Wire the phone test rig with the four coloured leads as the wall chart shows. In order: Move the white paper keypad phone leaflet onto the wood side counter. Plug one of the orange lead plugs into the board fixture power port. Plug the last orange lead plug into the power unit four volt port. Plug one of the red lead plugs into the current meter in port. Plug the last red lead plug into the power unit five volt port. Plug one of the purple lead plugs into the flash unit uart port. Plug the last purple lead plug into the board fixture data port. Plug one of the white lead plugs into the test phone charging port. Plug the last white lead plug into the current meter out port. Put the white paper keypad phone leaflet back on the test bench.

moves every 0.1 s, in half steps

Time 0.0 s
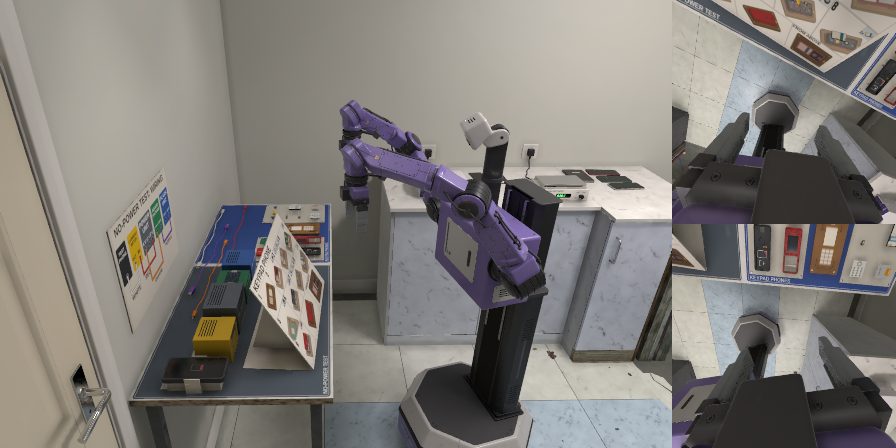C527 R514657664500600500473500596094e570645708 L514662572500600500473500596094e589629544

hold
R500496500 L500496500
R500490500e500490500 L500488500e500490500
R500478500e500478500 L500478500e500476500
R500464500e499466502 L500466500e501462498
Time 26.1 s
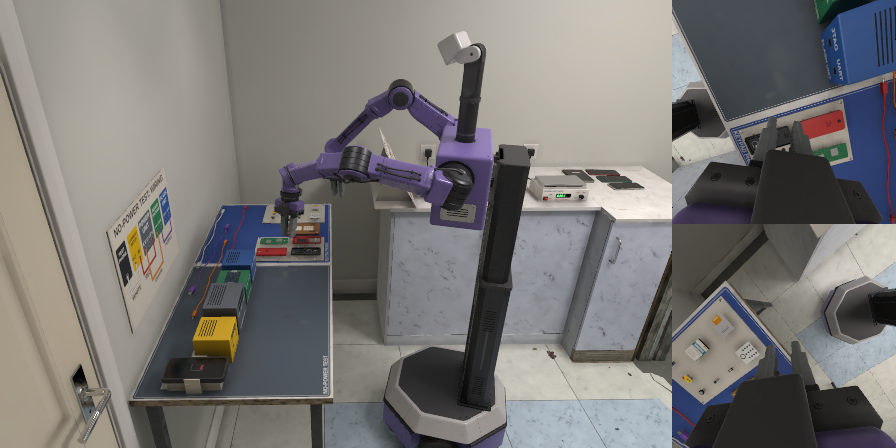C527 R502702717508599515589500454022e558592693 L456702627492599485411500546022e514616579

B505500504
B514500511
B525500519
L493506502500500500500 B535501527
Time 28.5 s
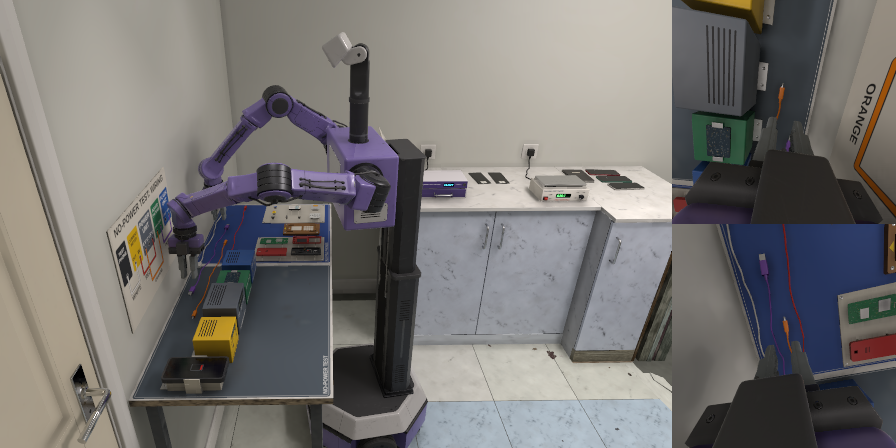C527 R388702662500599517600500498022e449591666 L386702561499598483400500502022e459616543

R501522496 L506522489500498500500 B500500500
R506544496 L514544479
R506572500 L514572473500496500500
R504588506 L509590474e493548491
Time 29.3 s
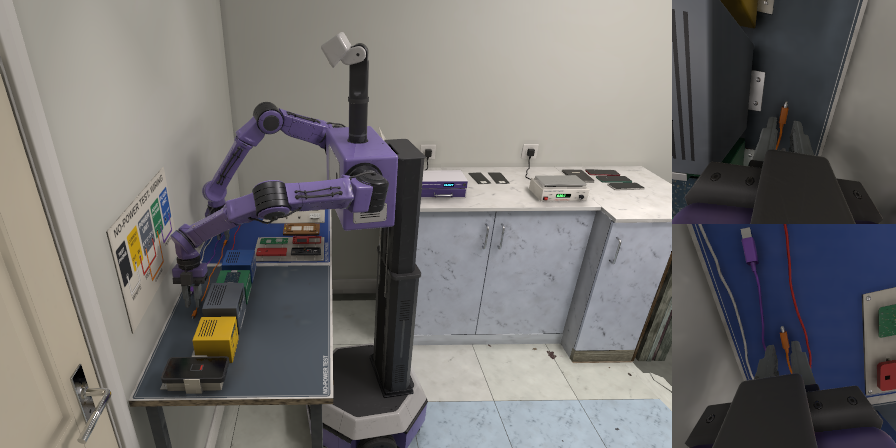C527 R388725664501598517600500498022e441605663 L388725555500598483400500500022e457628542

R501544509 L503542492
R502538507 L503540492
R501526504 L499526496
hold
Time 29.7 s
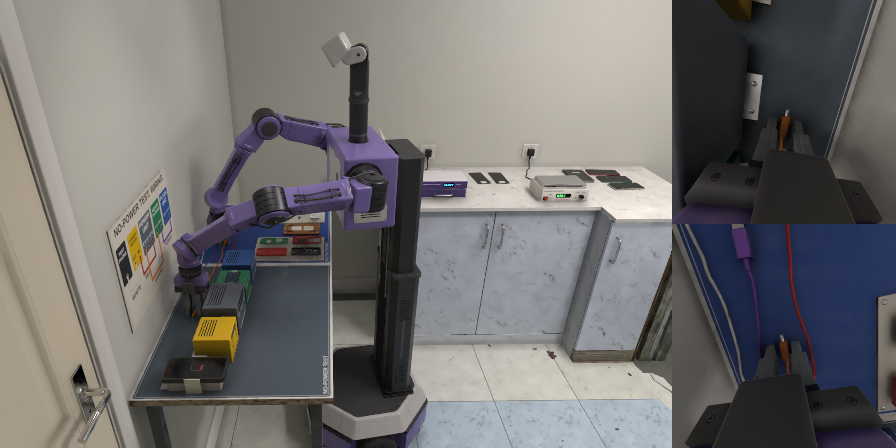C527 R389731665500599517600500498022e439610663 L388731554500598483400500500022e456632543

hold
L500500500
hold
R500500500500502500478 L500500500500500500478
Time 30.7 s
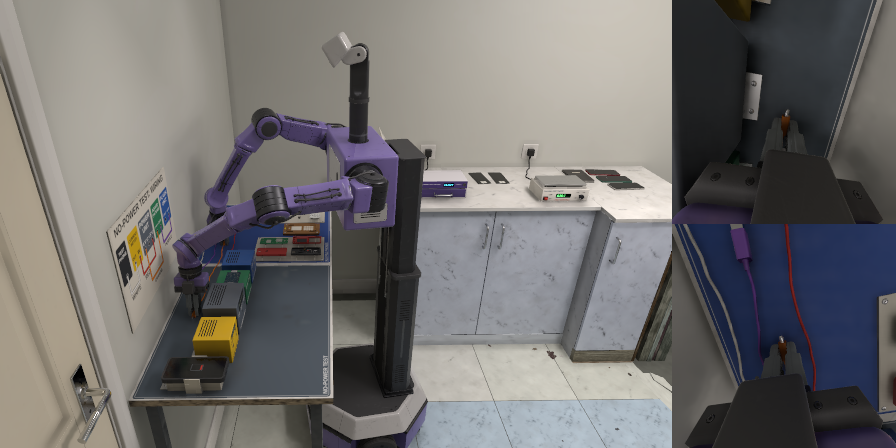C527 R389731665500599517600500497010e438610663 L388731554500598483400500500010e456632543

R503444492 L500444506500502500500e507468486
R504408489500494500500 L500408511500508500500e513444481
R507388486500490500500 L503388516500516500500e517432483
R506376483501484498500 L502374518501522498500e523428483
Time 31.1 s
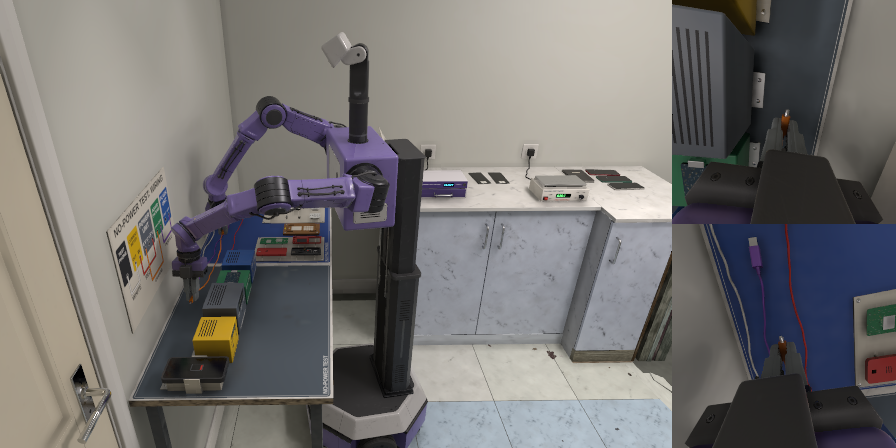C527 R389715663499599517600501502010e443600664 L388715556498598483400499506010e458624540

R507370481501480498500 L502370518501528498500e525430483
R506370477501474498500 L500370517501534498500e527436484
R512378472501470498500 L500378511501540498500e529442483
R519400462501462498500 L502400501500550500500e530458474
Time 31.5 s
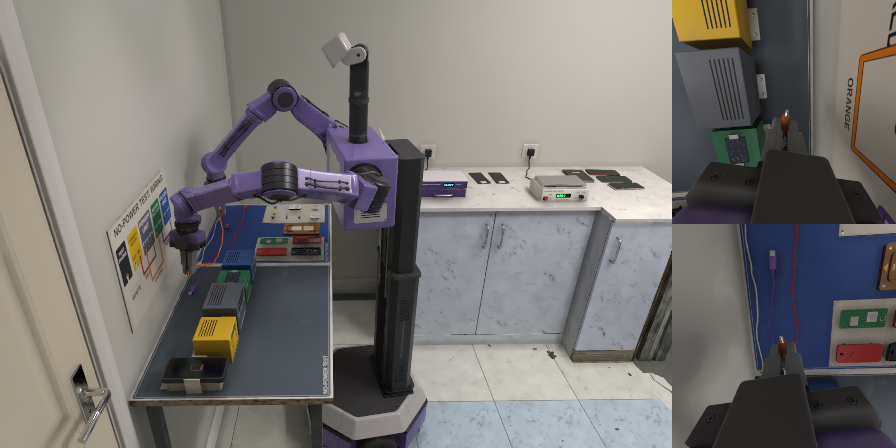C527 R391693659496598517598500518010e453586666 L388693558495599484404500528010e463612537

R525426452500456500500 L504428489500560500500e529476466
R531458443500452500500 L505460479500566500500e530494457
R532482439501452498500 L505482472501568498500e528508455
R534496438501450498500 L505494468500568500500e527516454
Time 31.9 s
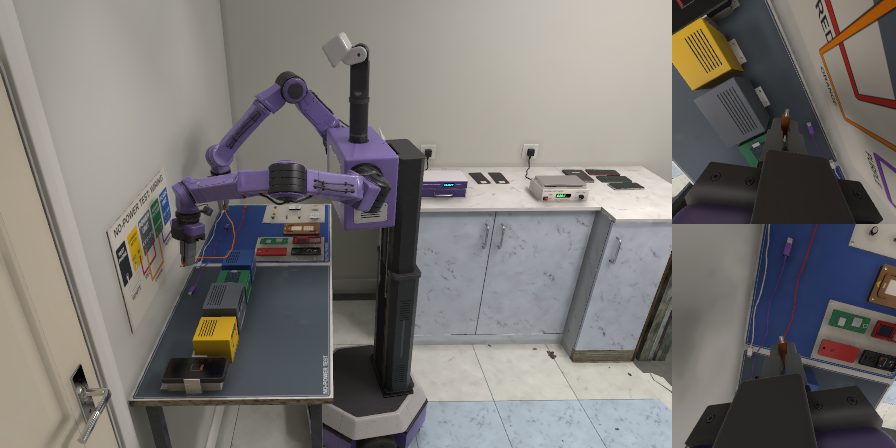C527 R396686649492598516589500546010e461580666 L389686555489599487423500563010e468609530

R534498438500450500500e514488503 L505498468500568500500e527520454
R536498439498450499500e505488515 L507498468500568500500e528522457
R536496439498450499500e500490517 L509498469500568500500e527522459
R536498440498450499500e502494511 L507498468500568500500e528524461
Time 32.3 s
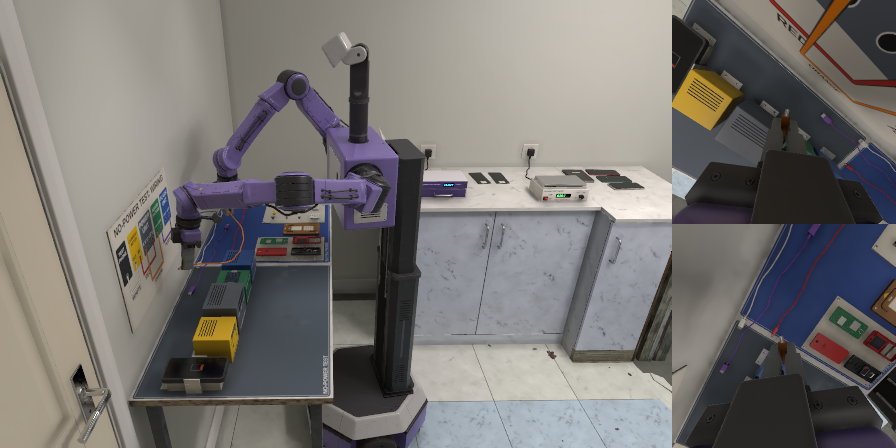C527 R402685638488598512570500571010e463578667 L390685549485599493456500590010e473613522

R534498440500450500500e506496502 L507498468500568500500e527524465
R536498439500450500500 L507500468500568500500e528522467
R536498439500450500500 L509498469500566500500e525524471
R535498442500454500500 L508498471500564500500
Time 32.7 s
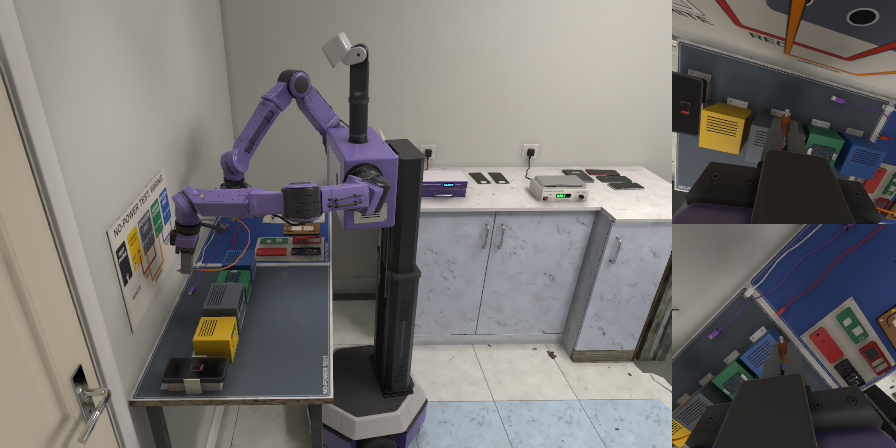C527 R409685627484598508545500589010e464577667 L391685543483599500496499600010e478617516

R531498447500458500500 L507498473500558500500
R525498458498466499500 L505498479500546500500
R519498471498474499500 L505500487500534500500
R510500484 L503500492
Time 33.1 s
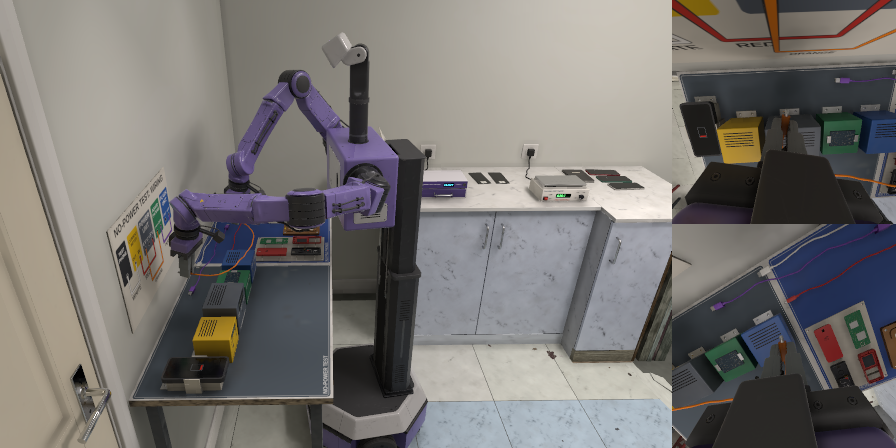C527 R413685620483598504527500596010e464577667 L392685540484599505523499597010e481620513

R505500493 L501500498499508502500
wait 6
L499498502
hold
hold
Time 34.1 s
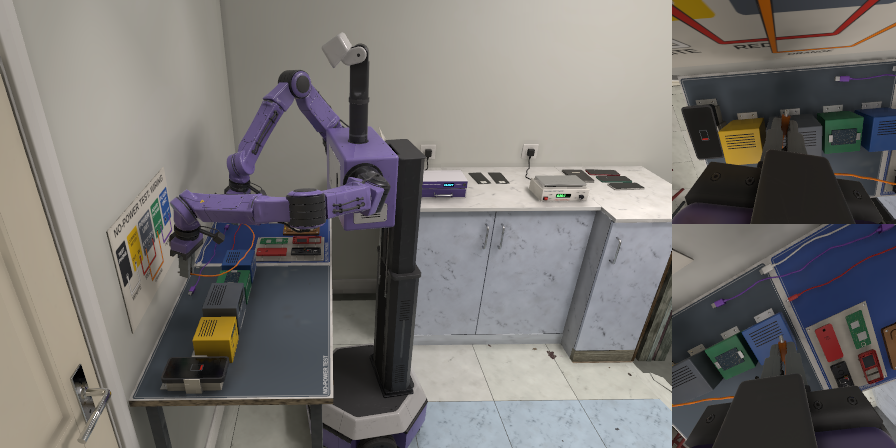C527 R413685619483598504526500597010e464577666 L392685540483598505525500597010e481620512

hold
B499500501
B494500510
B485500527
R505498498 L507498498500500500500 B475499546
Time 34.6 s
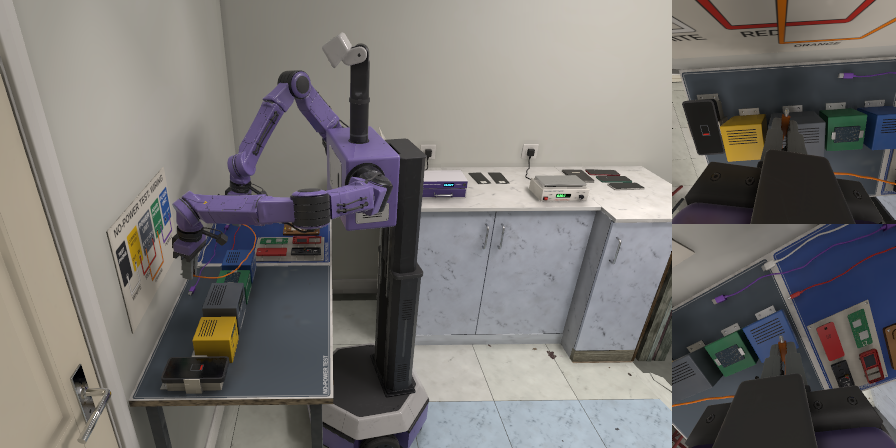C527 R415685617484599503523500597010e466577665 L397685536483599504522500598010e487620512

R510494495502498501500 B467498559
R512494496 L512494496 B464498563
L507496498 B465498559
B471499550
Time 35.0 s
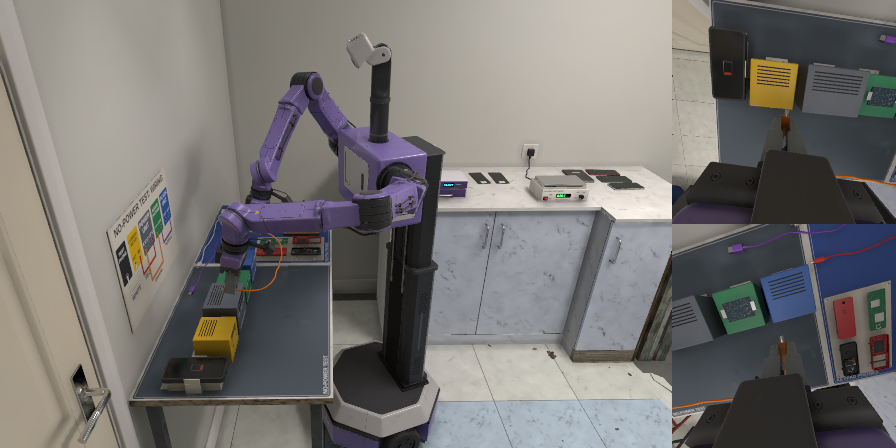C527 R434684601483598502506500600010e475577657 L428685519482598502506499600010e524620510

B480499535
R490504503 B490500516
R491504501 L489504502
L491504501
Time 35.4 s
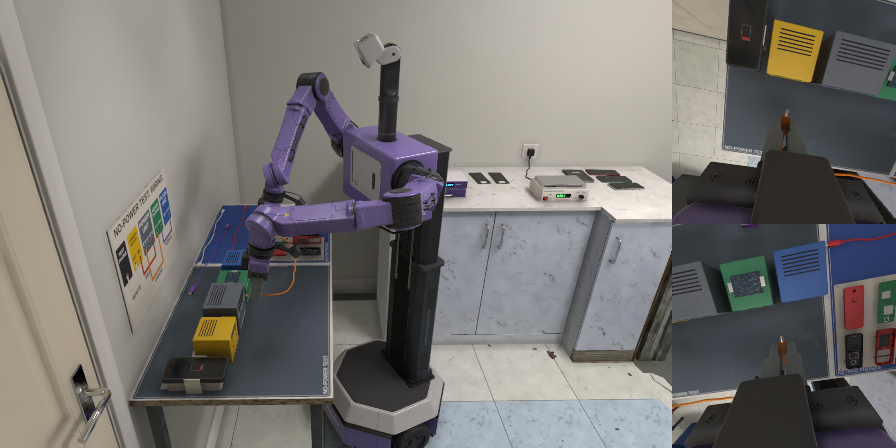C527 R444685595482598500498500600010e479577654 L445685513482598500498500600010e538620511

hold
hold
hold
hold
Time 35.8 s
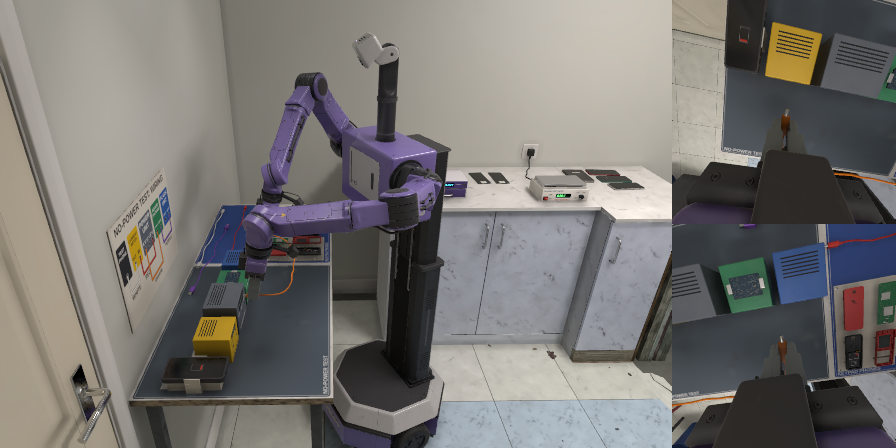C527 R443685596483599500498500600010e479577655 L444685513483598500498500600010e537620511

hold
hold
R500516483 L498514518
R502530465e483528471 L498530535
